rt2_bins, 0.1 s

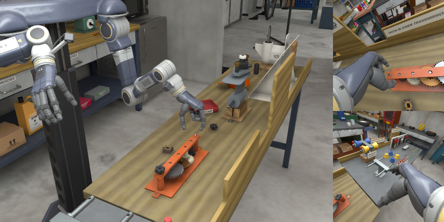R 443 -220 325, 40 24 -88, 64 -77 8, 96, tips 15 -12 123, 21 106 124, 4 106 125, -13 107 122, -28 104 102. L 520 230 121, 12 -15 -98, -79 -62 0, 31, tips 15 -15 124, 15 -78 125, 6 -43 74, -10 -40 66, -21 -39 60. Base. Camera 1270 -583 735, -66 60 -44, 68 73 -2

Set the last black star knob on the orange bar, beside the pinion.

0 128 128 128 128 128 128 0 128 128 128 128 128 128 128 128 128 128 128 128 128 128 128 122 146 125 125 126 134 173 128 128 128 128 128 128 128 128 128 128 128 128 128 128 128 128 128 128
